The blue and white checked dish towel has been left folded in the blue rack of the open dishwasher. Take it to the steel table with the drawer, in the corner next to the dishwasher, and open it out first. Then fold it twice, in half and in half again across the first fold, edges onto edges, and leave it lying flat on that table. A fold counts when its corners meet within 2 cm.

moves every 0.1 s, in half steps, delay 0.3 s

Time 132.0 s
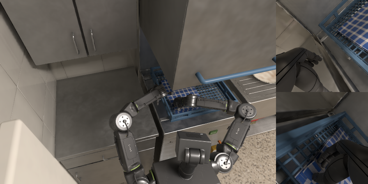C550 R565775447501600500458500591018t512523605i518555606m503552606r490550602l477554592e645725399 L526750448500600500525500403081t513510603i518411604m503410605r489410602l476412586e477701372

Rt500505500i500494500m500495500r500494500l500494500
Rt500505500i500493500m500496501r500494500l501494500
Rt500505500i500493499m500496500l501494500
Rt500507500i500491498m500494500
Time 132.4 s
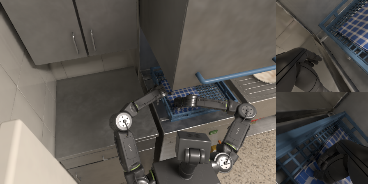C550 R565775447501600500459500591006t512529605i518549606m503546605r489543603l476546592e645725399 L526750448500600500525500403081t513510603i518411604m503410605r489410602l476412586e477701372

Rt500508499i500495498m500494499
Rt501513496i499492497m500497498
Rt504530486i497482492m501491495
Rt506543474i496476487m502487492
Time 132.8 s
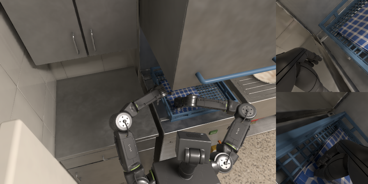C550 R565775447500600500459500591001t512530606i519545606m503542606r489539603l477541592e645725399 L526750448500600500525500403081t513510603i518411604m503410605r489410602l476412586e477701372

Rt507545470i496474485m502485492
R500498498
R504490500
R511476507
R519460512
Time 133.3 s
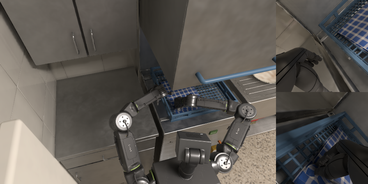C550 R565774447501600500458500591000t512532605i518543606m502542606r490539603l477540592e645725399 L526750448500600500525500403081t513510603i518411604m503410605r489410602l476412586e477701372

R524448517
R530442521
R537452528
R545470535
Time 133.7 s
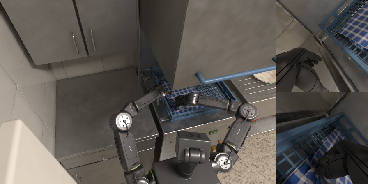C550 R568769449500600500459500591000t511534605i518542606m502543607r490539603l477540592e647724397 L526750448500600500525500403081t513510603i518411604m503410605r489410602l476412586e477701372

R550492541500500500500
R554508544
R556516544e515514492
R554518542
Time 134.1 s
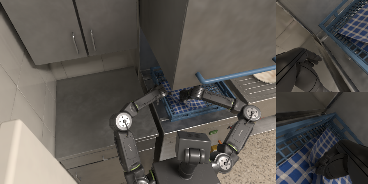C550 R575763455500600500458500591000t511534605i518542606m502543607r490539603l477540592e650724395 L526750448500600500525500403081t513510603i518411604m503410605r489410602l476412586e477701372

R545516535
R533512526
R518508516
R507502507
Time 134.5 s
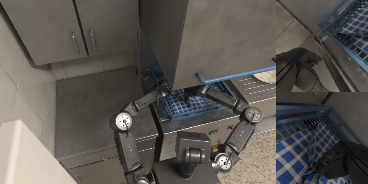C550 R584766462500600500458500591000t511534605i518542606m502543607r490539603l477540592e652727393 L526750448500600500525500403081t513510603i518411604m503410605r489410602l476412586e477701372

hold
hold
hold
hold
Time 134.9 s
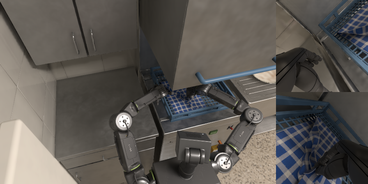C550 R587767465500600500458500591000t511534605i518542606m502543607r490539603l477540592e653728393 L526750448500600500525500403081t513510603i518411604m503410605r489410602l476412586e477701372

hold
Rt508537476i497478488m502488492r500502500l499502500
Rt504517492i499495497m501503498r499510501l497511501
R500496496t502488500i500516500m501514499r498522501l498521501
Rt502477501i500522500m500520499r499522500l500522500
Rt502473501i499522499m500519499r501514499
R498498498t501484500i499513499r502509499l501507499
Rt500495500i499504500m500504500r501505499l501505499
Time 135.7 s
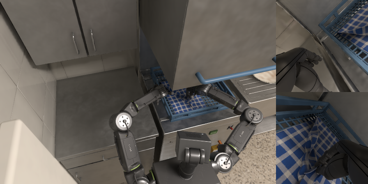C550 R587767465500600500458500591000t511536603i519546606m503548606r489548603l475550593e653728393 L526750448500600500525500403081t513510603i518411604m503410605r489410602l476412586e477701372

hold
Rt500501500
hold
hold
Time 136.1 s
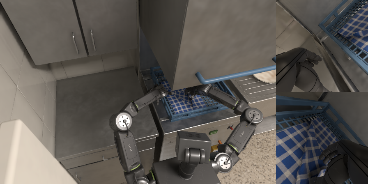C550 R587767465500600500458500591042t513512605i517566605m503566605r490565602l476566592e653728393 L526750448500600500525500403081t513510603i518411604m503410605r489410602l476412586e477701372

R500496498
R500494498
R502492498
R498488496
R495482491500502500500
R486472482500506500500
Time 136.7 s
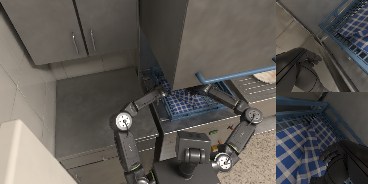C550 R587767465500600500458500591040t513513605i517566606m503566605r489566602l476568592e653728393 L526750448500600500525500403081t513510603i518411604m503410605r489410602l476412586e477701372

R477462471500510502500
R464466460502512502500
R453478451500512500500
R444496444500512500500e481478508
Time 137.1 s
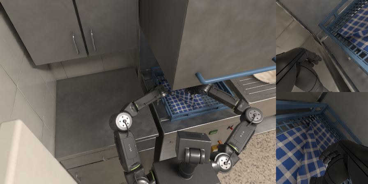C550 R586763463500600500461500592040t513513605i517566606m503566605r489566602l476568592e653726393 L526750448500600500525500403081t513510603i518411604m503410605r489410602l476412586e477701372

R436512437500512500500e477478512
R432520435500512500500
R434524435500510500500
R444522444500508500500
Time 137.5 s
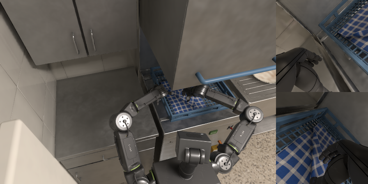C550 R577761454500600500468500595040t513513605i517566606m503566605r489566602l476568592e650722394 L526750448500600500525500403081t513510603i518411604m503410605r489410602l476412586e477701372

R456516457500506500500
R473510473
hold
R495500493
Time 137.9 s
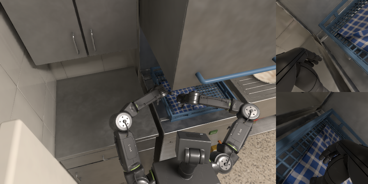C550 R567765445500600501473499596040t513513605i517566606m503566605r489566602l476568592e646721396 L526750448500600500525500403081t513510603i518411604m503410605r489410602l476412586e477701372

hold
hold
R498498498500502500500
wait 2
R500498498
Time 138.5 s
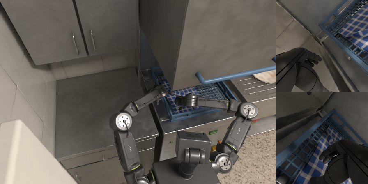C550 R565766443500600501474499597040t513513605i517566606m503566605r489566602l476568592e644720398 L526750448500600500525500403081t513510603i518411604m503410605r489410602l476412586e477701372

R500502498
R500510500
R500524502
R500536504498500500500
R500538504
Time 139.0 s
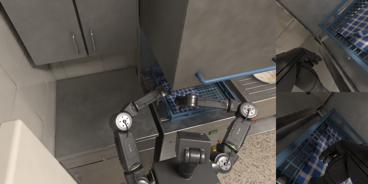C550 R565766443500600500475499597040t513513605i517566606m503566605r489566602l476568592e644720398 L526750448500600500525500403081t513510603i518411604m503410605r489410602l476412586e477701372

R498534502e497506506
R498524500e498504504
R498516498
hold
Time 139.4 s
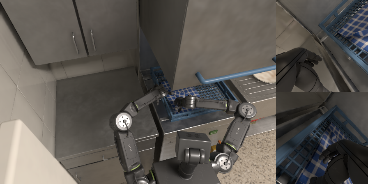C550 R565773444500600499475501597040t513513605i517566606m503566605r489566602l476568592e644722399 L526750448500600500525500403081t513510603i518411604m503410605r489410602l476412586e477701372

hold
hold
Rt500503500i500497500m500497500r500497500l500497500 Lt500498501i500502501m500503500r500503500l500502501
Rt500505500i500494500m500495500r500495500l500495500 Lt500492501i500508501m500508500r500508500l500506503
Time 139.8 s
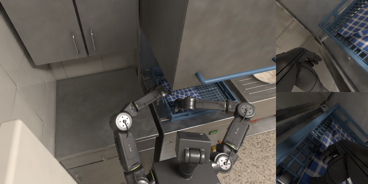C550 R565775444500600500475500597040t513513605i517566606m503566605r489566602l476568592e644723399 L526750448500600500525500403081t513510603i518411604m503410605r489410602l476412586e477701372

Rt500505500m500495500l500495500 Lt500489501i500512501m500512500r500512500l500508504
Rt500505500i500494500m500495500r500495500l500495500 Lt500488500i500512500m500512500r500512500
Rt500505500i500494500m500495500r500495500l501495500 Lt500488500i500511500m500512500r500512500l501506503
Rt500505500i500494500m500495500r500495500l501495500 Lt500488500i500511500m500512500r500512500l501509502
Rt500505500i500493500m500495500r500495500l500495500 Lt500493500i500503500m500502500r500507500l500509502
Rt500505500i500493500m500495500r500495500l500495500 Lt501480497i500510499m500505499r500505500l500509501
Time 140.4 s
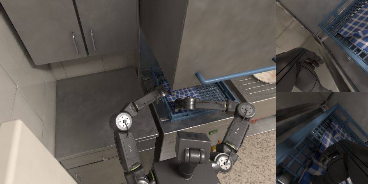C550 R565775444500600500475500597030t513517605i517560606m503560605r489561602l476562592e644723399 L526750448500600500525500403065t513500605i518423605m503422605r490422602l476419589e477701372

Rt500505500i500492500m500495500r500495500l500495500 Lt500497500i500503500m500503500l500503500
Rt500505500i500492499m500495500r500495500l500495500 Lt501486498i500509499m500507499l500502500
Rt500506500i500491499m500495500r500495500l500495500 Lt499507501i500499500m500502500
Rt500506500i500492499m500494500r500495500l500495500 Li500498500l500501500
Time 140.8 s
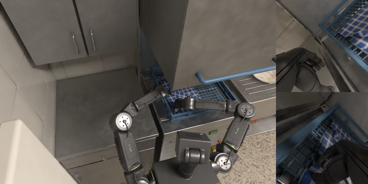C550 R565775444500600500475500597017t513523605i517553606m503553605r489554602l477555592e644723399 L526750448500600500525500403037t513482604i518435605m503431605r490433602l477431592e477701372

Rt500506499i500493499m500494499r500495500l500495500 Lt499508501
Rt500507499i500494498m500494499r500495500l500495500
Rt500507499i500495498m500494499r500495500l500495500
Rm500495500r500495500l500494500
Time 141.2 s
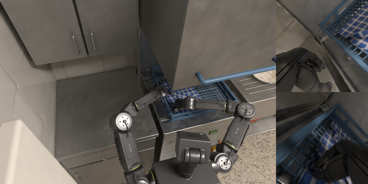C550 R565775444500600500475500597004t513529605i517544606m503547606r489548602l477549592e644723399 L526750448500600500525500403037t512485604i518435605m503435605r490434602l477432592e477701372

Rt500502500m500495500r500495500l501494500
Rt501511497m500497499r500496500
Rt503528487i498487494m501493495
Rt506541475i497479489m501489492
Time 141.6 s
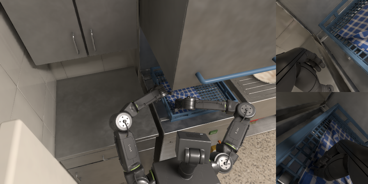C550 R565775444500600499475500597000t513531605i518543605m503542606r489542602l476543592e644723399 L526750448500600500525500403039t512486605i518435605m503435605r490434602l477432592e477701372

Rt506543471i496477487m501488492
R502492500502498500500t506541472
R506480503 L500498496
R509462507502496502500 L502496496
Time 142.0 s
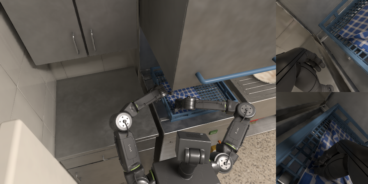C550 R565775444500600500475500597000t513533605i520542605m504542605r489539602l477539592e644723399 L526750448500600500525500403039t512486605i518435605m503435605r490434602l477432592e477701372

R515446512504496504500i497476487 L503496492
R520432518505496507500 L505494490
R525426527505496507500 L509494489
R536426540505494509500i497476486 L519496488502498500500
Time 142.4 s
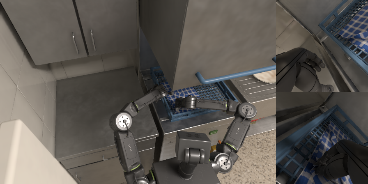C550 R566771445499600500473500596000t512534604i518543606m504542605r489539602l477539592e646722397 L526750448500600500525500403039t512486605i518435605m503435605r490434602l477432592e477701372

R547426553507492511500e524498478 L528498485502496500500
R558428564506492515500 L538498484500494500500
R563428571508492515500 L544498481500492500500
R564428575508492515500 L546500481500492500500e544486501
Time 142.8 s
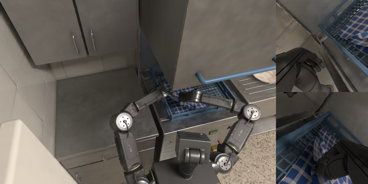C550 R570760449495600503471496596000t512534604i518543606m504542605r489538602l477539592e649722395 L528749447500600500526500403039t512486605i518435605m503435605r490434602l477432592e478700372

R564430577510492515500 L546500479500492500500e551478493
R560434581512492515500 L552504481500492498500e557482496
R558442582517494512500 L562510482500490498500e555502512
R549456588523498508500 L576522486500490500500e557528528
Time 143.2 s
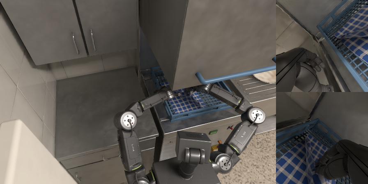C550 R581748462486599506467490594000t512534604i518543606m504542605r489538602l477539592e653723392 L535749444500600500530500405039t512486605i518435605m503435605r490434602l477432592e483699372

R542466593528502505500 L586534489500490500500e562550541
R536474594530504503500 L592538490500490500500e570556540
R533480588530504503500 L589538491500490500500
R525484569526504503500 L571530491500492500500
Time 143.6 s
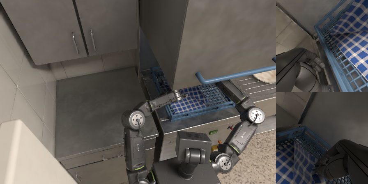C550 R591737477478597513464479591000t512534604i518543606m504542605r489538602l477539592e652723393 L546751442500600500535500406039t512486605i518435605m503435605r490434602l477432592e493698373

R517488548520504502500 L551522491
R507492525 L527510495502498498500
hold
hold
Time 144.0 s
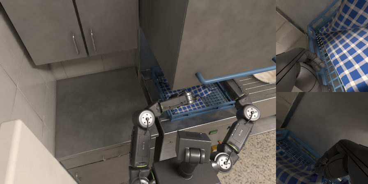C550 R598733495476592531467462586000t512534604i518543606m504542605r489538602l477539592e647725397 L562758440499600500541500409039t512486605i518435605m503435605r490434602l477432592e508707379

hold
hold
hold
hold
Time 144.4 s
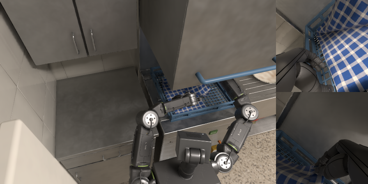C550 R598733497476591534468460586000t512534604i518543606m504542605r489538602l477539592e647725398 L565759440500600500542500409039t512486605i518435605m503435605r490434602l477432592e509707379

L496498496
hold
L496498496
hold
L498498496
hold
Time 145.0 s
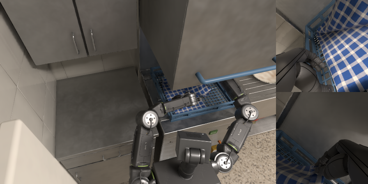C550 R598733497476591534468459586000t512534604i518543606m504542605r489538602l477539592e647725398 L564759440500600500541500409039t512486605i518435605m503435605r490434602l477432592e508707379

hold
L498508498
L500520498500498500500
L502536500500496500500
L504548502
L504556502500496500500
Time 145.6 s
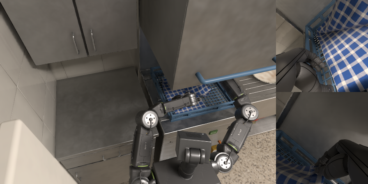C550 R598733497476591534468459586000t512534604i518543606m504542605r489538602l477539592e647725398 L564759440500600501541500409039t512486605i518435605m503435605r490434602l477432592e508707379

L504556502500496500500e508540519
L502548500e506540519
L500536500500498500500
L500524498
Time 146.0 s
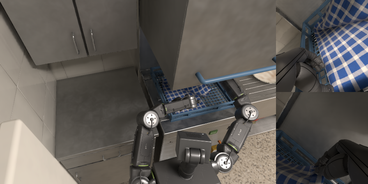C550 R598733497476591534468459586000t512534604i518543606m504542605r489538602l477539592e647725398 L565768441500600500544500410039t512486605i518435605m503435605r490434602l477432592e510712382

L500514498
L498506496
hold
hold
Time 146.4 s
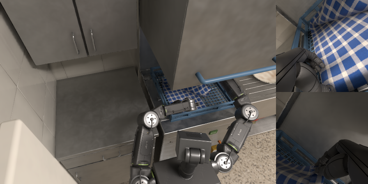C550 R598733497476591534468460586000t512534604i518543606m504542605r489538602l477539592e647725398 L566775441500600500545500411039t512486605i518435605m503435605r490434602l477432592e510716383

hold
Lt500497500i500503500m500502500r500503500l500502500
Lt500494500i500505500m500504500r500505500l500504500
Lr500505500l500504500
Lt500495500i500505500m500504500r500505500l500504500
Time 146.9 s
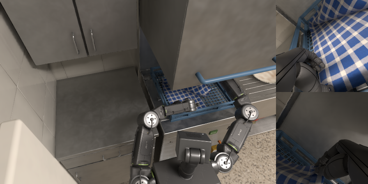C550 R598733497476591534468459586000t512534604i518543606m504542605r489538602l477539592e647725398 L566775441500600500545500411039t512486605i518435605m503435605r490434602l477432592e510716383

Lt500496500i500505500m500504500r500505500l500504500
Lt500496500m500504501r500505500l500504500
Lt500495500i500505500m500504501r500505500l500505500
Lt500495500i500505500m500504500r500505500l500505500
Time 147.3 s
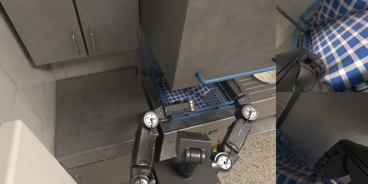C550 R598733497476591534468459586000t512534604i518543606m504542605r489538602l477539592e647725398 L566775441500600500545500411030t513482605i518439605m503439605r490439602l477437592e510716383

Lt500495500i500505500m500506500r500505500l500505500
Lt500495500i500506500m500506500r500505500l500505500
Lt500494500i500506500m500505500r500505500l500506500
Lt500494500i500506500m500506500r500505500l500506500
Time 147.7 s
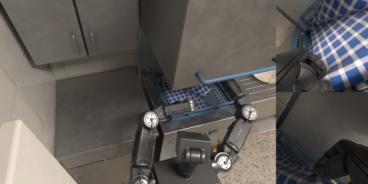C550 R598733497476591534468459586000t512534604i518543606m504542605r489538602l477539592e647725398 L566775441500600500545500411021t513477605i518444605m504443606r490445602l477442592e510716383

Lt500493499i500507499m500506499r500505500l500506500
Lt500493499i500507499m500506499r500506500l500506500
Lt500493499i500507499m500506499r500506500l500506500
Lm500505500r500506500l501506500
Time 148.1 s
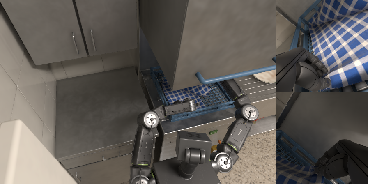C550 R598733497476591534468459586000t512534604i518543606m504542605r489538602l477539592e647725398 L566775441500600500545500411011t513473605i518450606m504449606r490452602l476449592e510716383

Lt500498499i500507499m500505500r500505500l501506500
Li500503499m500506499
Lm500507499
Lt500487496i499506498m500503498
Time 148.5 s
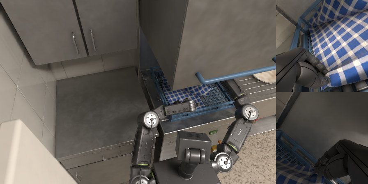C550 R598733497476591534468459586000t512534604i518543606m504542605r489538602l477539592e647725398 L566775441500600500545500411003t513470605i518454606m503455606r489459603l477457592e510716383

Lt502471488i498515494m501506496
Lt505459476i497522488m501510493
L498500498t506457472i497524486m501512492
L498494500i497525486
